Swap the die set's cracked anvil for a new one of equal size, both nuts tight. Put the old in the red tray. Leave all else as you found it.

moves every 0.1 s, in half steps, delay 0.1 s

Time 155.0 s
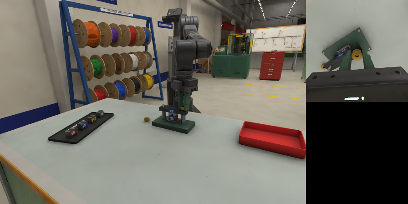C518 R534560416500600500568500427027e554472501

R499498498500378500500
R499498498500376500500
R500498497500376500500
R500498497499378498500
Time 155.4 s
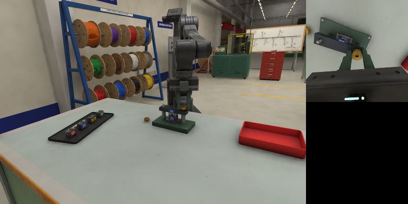C518 R534560416500600501600500508027e554472501

R502498499499378498500
R502498499499378498500
R502498499499378498500
R502498499499378498500
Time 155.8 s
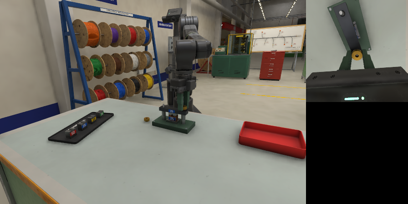C518 R534560416499600500556500583027e554472502

R502498499499376498500
R503498500502376499500
R503498500502378499500
R503498500502378499500
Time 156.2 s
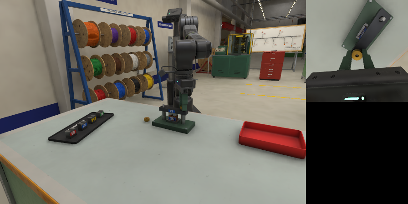C518 R534560416500600500470500595027e554472501

R503498500500378500500
R503498500500378500500
R503498500500386500500
R501498502500426500500
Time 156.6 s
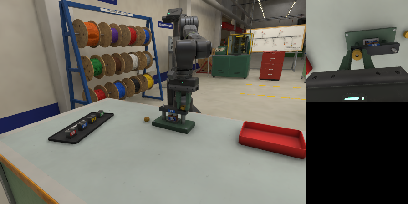C518 R534560416499600500408500538027e554472501

R501498502500472500511
hold
hold
hold
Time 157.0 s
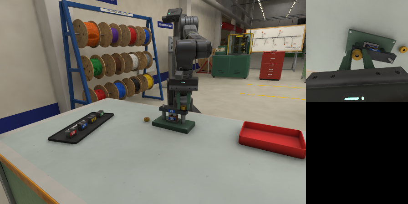C518 R534560416499600500404500527027e554472502

hold
hold
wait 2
R501500502500550500500
R501500502500600500500
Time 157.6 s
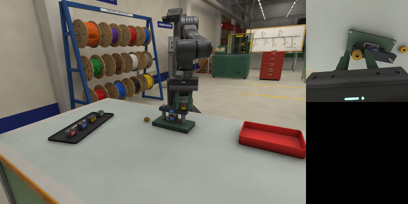C518 R534560416500600500405500531038e554472501

R500498503500618500500
R500498503500620500500
R501498502500620500500
R501498502500620500500
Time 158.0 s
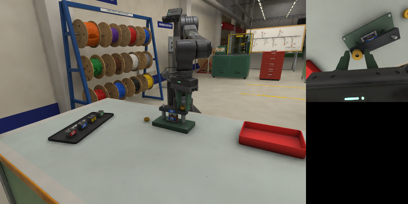C518 R534560416500600500463500593038e554472501

R501498502498620501500
R500500503498620501500
R501500504500622500500
R500498503500622500500
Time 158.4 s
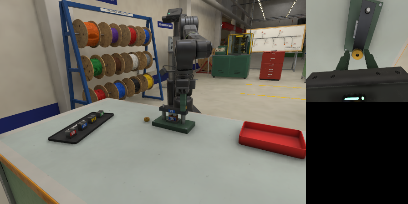C518 R534560416500600500549500587038e554472502

R501498502500620500500
R501498502500620500500
R501498502500620500500
R501498502500620500500
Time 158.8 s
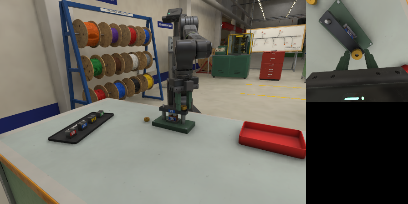C518 R534560416500600500599500516038e554472501

R501500502500620500500
R500500503500622500500
R500498503500622500500
R500498503498620501500
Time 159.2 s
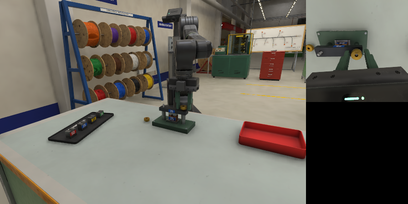C518 R534560416500600500574500433038e554472501

R501498502498620501500
R501498502500620500500
R501498502500620500500
R500500503500612500462
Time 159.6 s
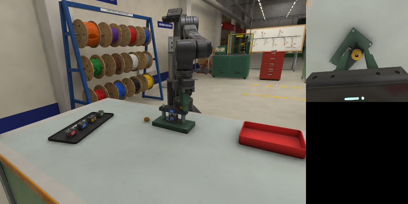C518 R534560416500600500494500400038e554472501

R500498503500572500500
hold
hold
R501500502
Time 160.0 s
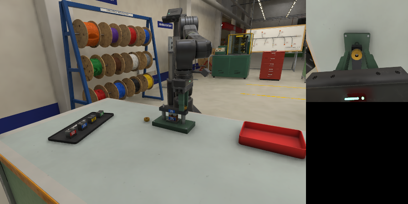C518 R534560416500600501453501412030e554472501

R500500500498500501500
hold
hold
R500500500500492500500
R500500500500450500500
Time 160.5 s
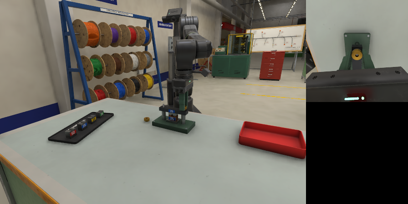C518 R534560416500600501455501411027e554472501

R500500500499406498500
R500500500499382498500
R500500500500378500500
R500500500500378500500
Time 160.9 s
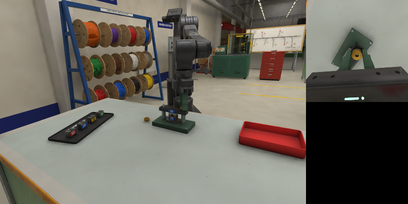C518 R534560416500600501530501405027e554472501

R500500500499378498500
R500500500500378500500
R500500500500378500500
R500500500499378498500
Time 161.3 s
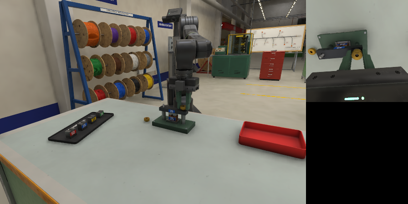C518 R534560416500600500593500464027e554472501

R500500500500378500500
R500500500500376500500
R502500499499376498500
R502500499500378500500
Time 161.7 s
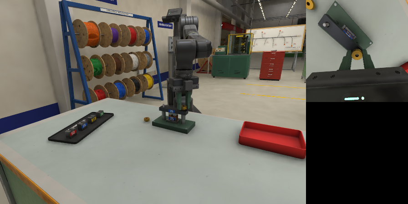C518 R534560416500600500586500551027e554472502

R502500499500378500500
R502500499502378499500
R502498499502378499500
R502498499499378498500
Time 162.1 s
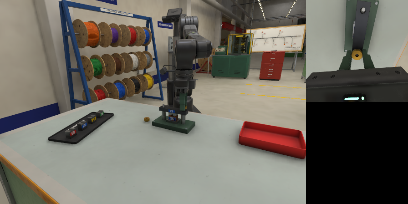C518 R534560416499600500515500599027e554472501

R501498502499378498500
R501498502500378500500
R501498502500378500500
R503498500500378500500
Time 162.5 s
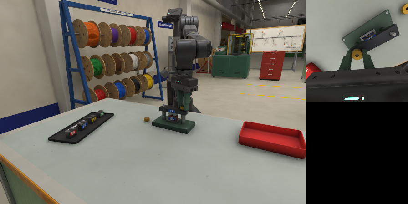C518 R534560416500600500431500573027e554472502

R501498502500386500500
R501498502502428499500
R501498502500474500511
hold
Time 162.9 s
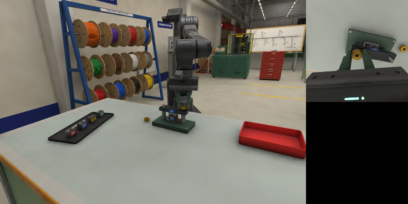C518 R534560416500600500404500526027e554472502

hold
hold
R501500502
hold
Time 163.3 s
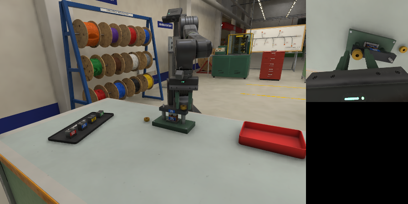C518 R534560416500600500404500526038e554472502

hold
hold
R500498503500550500500
R500498503500600500500
R501498502500620500500
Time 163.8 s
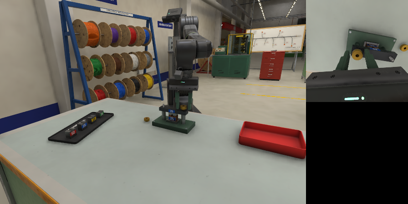C518 R534560416500600500413500549038e554472502

R501498502500620500500
R501498502500620500500
R500498503500620500500
R500500503500620500500
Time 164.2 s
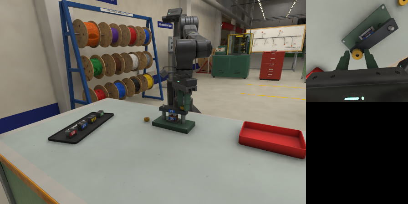C518 R534560416500600500484500599038e554472502

R501500502500620500500
R501498502500622500500
R501498502500622500500
R500498503500620500500
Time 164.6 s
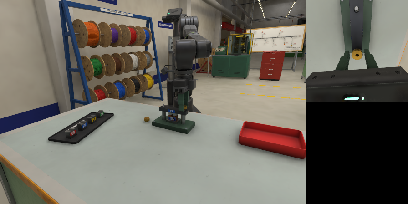C518 R534560416500600500567500574038e554472502

R500498503501620502500
R501498502501620502500
R501500502498620501500
R501500502498620501500
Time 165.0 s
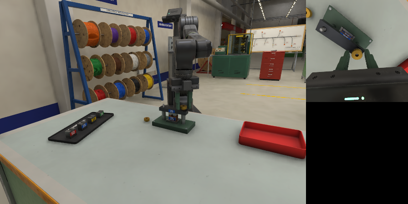C518 R534560416500600500600500494038e554472502

R500498503500622500500
R500498500500622500500
R498498501500620500500
R500498503500620500500
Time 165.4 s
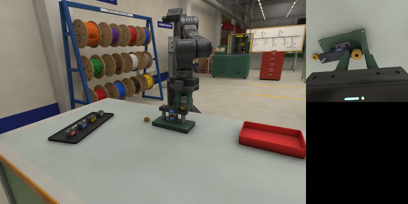C518 R534560416500600500557501418038e554472501

R500498503498620501500
R501500502498620501500
R502500503500612500462
R501498502500572500500
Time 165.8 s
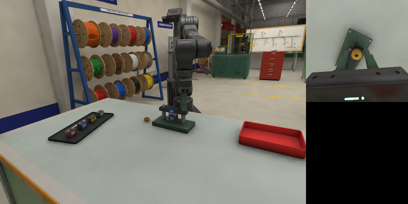C518 R534560416500600500473500404038e554472501

hold
hold
hold
hold
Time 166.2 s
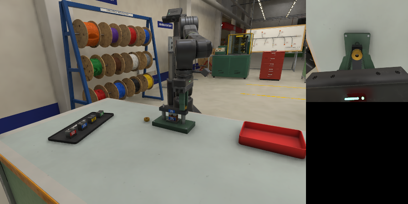C518 R534560416500600501453501412027e554472501

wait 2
R500498500497492500500
R500498500497450500500
R500498500500404500500
R500498500500382500500
R500498500499378498500
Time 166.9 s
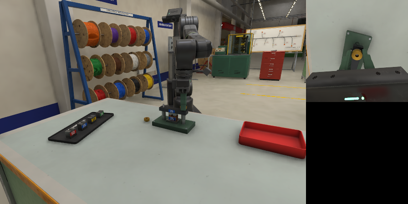C518 R534560416500600501497501400027e554472501

R500498500499378498500
R500498500500378500500
R500498500500378500500
R500498500499378498500
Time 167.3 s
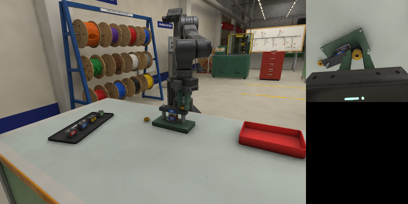C518 R534560416500600501576501435027e554472502

R500498500499378498500
R500498500500378500500
R502498499500376500500
R502498499499376498500
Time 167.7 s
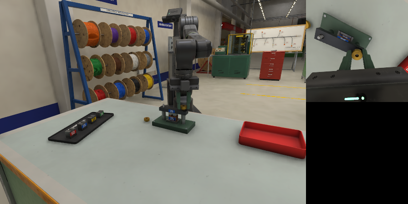C518 R534560416500600501598500519027e554472501

R502498499499378498500
R502498499499378498500
R502498499499378498500
R502498499500378500500
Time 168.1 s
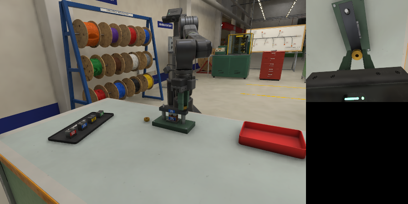C518 R534560416500600500546500589027e554472502

R503498500500378500500
R503498500502376499500
R503498500502376499500
R503498500502378499500
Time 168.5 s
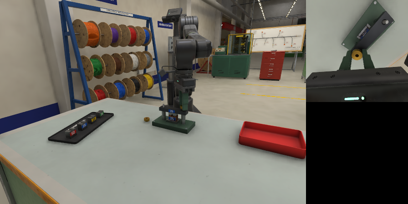C518 R534560416500600500459500591027e554472502

R501498502500378500500
R501498502500386500500
R501498502500428500500
R501498502500472500511
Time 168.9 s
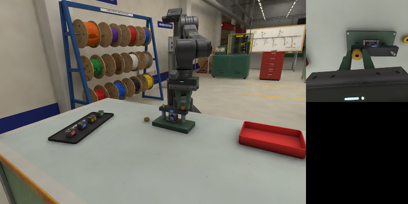C518 R534560416500600500405500531027e554472502

hold
hold
hold
hold
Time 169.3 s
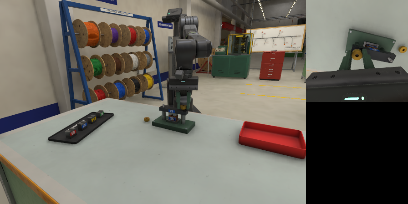C518 R534560416500600500403500526038e554472502

hold
hold
hold
R501498502500550500500
R501498502500600500500
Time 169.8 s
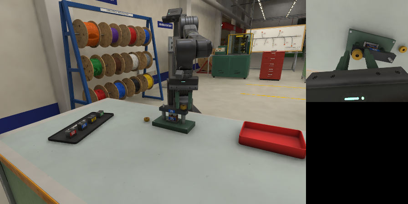C518 R534559416500600500408500539038e554472502

R501500502500620500500
R500500503500620500500
R500498503498620501500
R500498503498620501500
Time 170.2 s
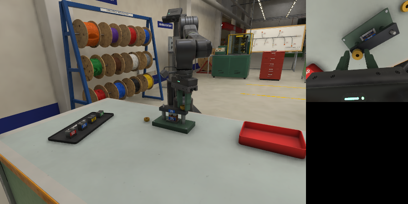C518 R534560416500600500473500596038e554472502

R501498502500622500500
R501498502500622500500
R501500502500620500500
R500498503500620500500
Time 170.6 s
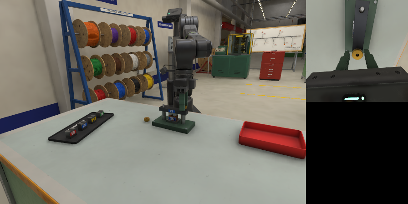C518 R534560416500600500558500581038e554472502

R500498503500620500500
R501498502500620500500
R501500502500620500500
R501500502500622500500
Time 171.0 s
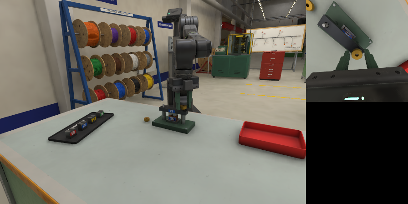C518 R534560416500600500600500505038e554472502

R500498503500622500500
R500498503500620500500
R501498502500620500500
R501498502500620500500
